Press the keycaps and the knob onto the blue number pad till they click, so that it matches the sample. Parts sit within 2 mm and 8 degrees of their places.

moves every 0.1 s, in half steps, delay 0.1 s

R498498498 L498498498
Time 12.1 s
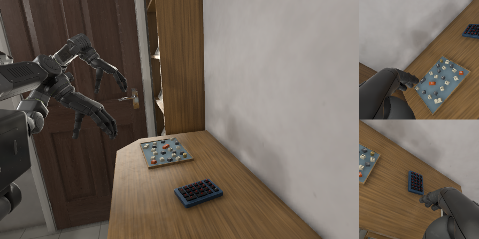C517 R434560404500600500600500502096t515488623i521606624m504606625r487607622l472604602e400520325 L425539484500600500400500498096t515512623i521394624m504394625r487393622l472396602e343513532

B502501504
B509504515
B517508531
B525512545
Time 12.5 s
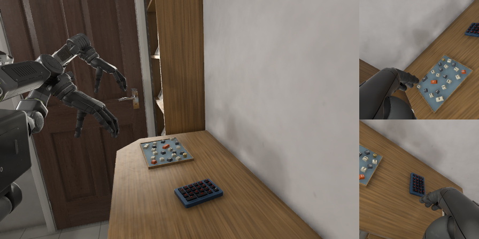C517 R436560408500600500600500505096t515488623i521606624m504606625r487607622l472604602e403520327 L424538487500600500400500495096t515512623i521394624m504394625r487393622l472396602e342513533

B531515556
B536518564
B539520570
B540521573
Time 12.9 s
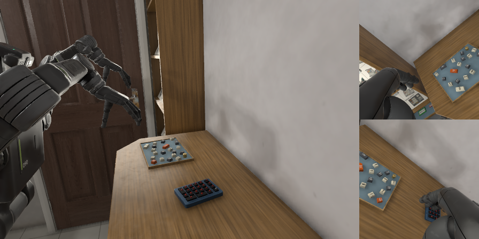C517 R449560435500600500598500522096t515488623i521606624m504606625r487607622l472604602e428520347 L425539511500600500403500477096t515512623i521394624m504394625r487393622l472396602e335513541

B539520571
B536518565
B531516556
B524512545
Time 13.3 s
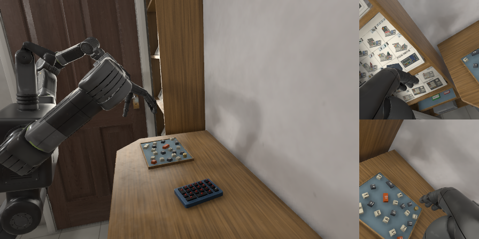C517 R459561473500600499590501543096t515488623i521606624m504606625r487607622l472604602e460520387 L418539542500600499410500456096t515512623i521394624m504394625r487393622l472396602e322513551

B517508532
B509504517
hold
hold
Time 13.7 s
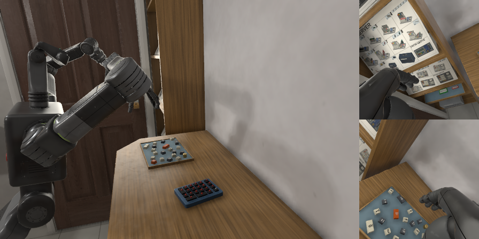C517 R459560484500600499587500549096t515488623i521606624m504606625r487607622l472604602e466520397 L414539550500600500413500451096t515512623i521394624m504394625r487393622l472396602e318513553

hold
hold
hold
hold
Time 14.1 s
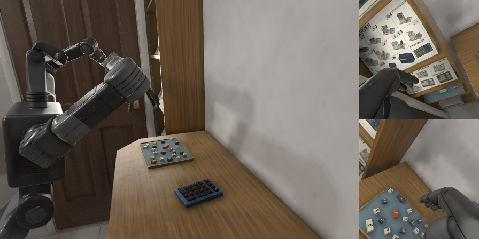C517 R459560483500600499587500549096t515488623i521606624m504606625r487607622l472604602e466520397 L414539549500600500413500451096t515512623i521394624m504394625r487393622l472396602e318513553

hold
hold
E497501
L500498497 E479510
E449525
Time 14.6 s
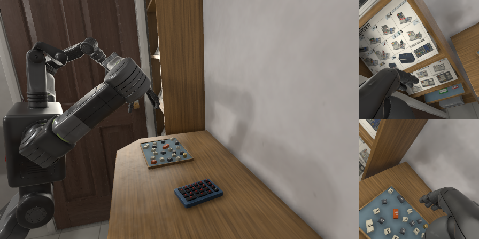C517 R459560483500600499587500549096t515488623i521606624m504606625r487607622l472604602e466520397 L414539549500600500413500451096t515512623i521394624m504394625r487393622l472396602e318513553

E414541
E389553
E380557
E390553
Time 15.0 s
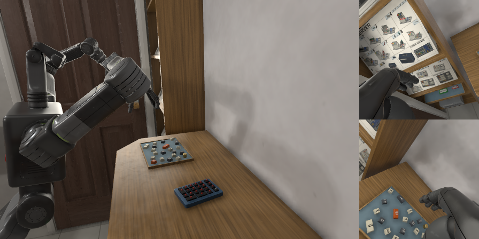C517 R459560483500600499587500549096t515488623i521606624m504606625r487607622l472604602e466520397 L414539549500600500413500451096t515512623i521394624m504394625r487393622l472396602e318513553

E417540
hold
hold
hold
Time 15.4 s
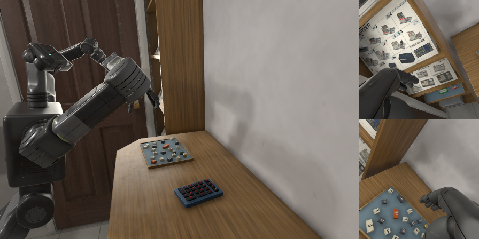C517 R459560483500600499587500549096t515488623i521606624m504606625r487607622l472604602e466520397 L414539549500600500413500451096t515512623i521394624m504394625r487393622l472396602e318513553

hold
hold
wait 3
Ri498500500m500487500r500495501
Ri496500500m500461491r500472499l501485506
